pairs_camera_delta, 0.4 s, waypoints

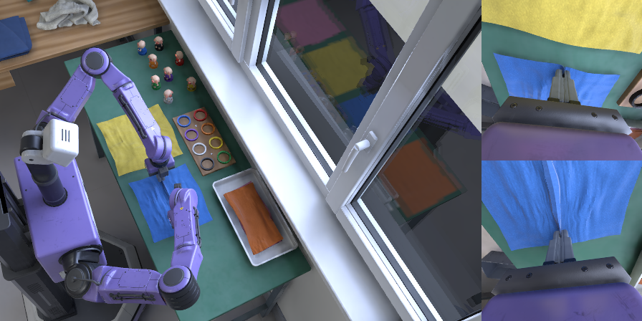R -202 229 1760, -11 49 86, 89 -33 30, 2. L -293 59 1846, -11 49 86, 90 -33 30, 3. Base. Camera 2410, 11 -49 -86

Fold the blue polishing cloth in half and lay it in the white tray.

R: position x=+4 y=-20 z=-35 rotation rx=+0.0 ry=+0.3 rz=-0.2 grip=-2 | L: position x=+5 y=-25 z=-43 rotation rx=-0.2 ry=-0.1 rz=-0.3 grip=+1 | base forward=+0 left=+0 turn_left=+0.0
